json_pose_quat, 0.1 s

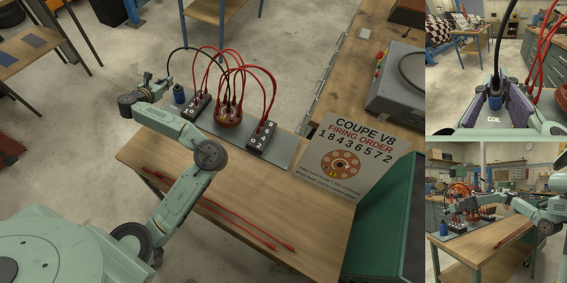R 806 329 199, 95 9 -30, 10 -100 1, 14. Base. Camera 320 -214 851, 42 27 -86, 53 -85 -1
{"arm": {"position": [0.806, 0.329, 0.199], "rotation": [0.026, -0.807, -0.040, -0.589], "gripper": 0.014}, "base": [0.000, 0.000, 0.000]}

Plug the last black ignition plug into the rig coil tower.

{"arm": {"position": [0.838, 0.333, 0.188], "rotation": [0.033, -0.796, -0.040, -0.603], "gripper": 0.000}}
